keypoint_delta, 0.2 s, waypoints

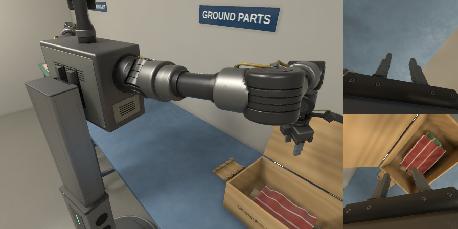R 416 461 582, 22 96 18, 4 17 -98, 52. L -375 564 1288, 0 100 0, -62 0 -79, 42. Base. Camera 803, -1 49 87, 100 1 0

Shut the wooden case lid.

R514482505516495503493503505 L500500500 B500500500
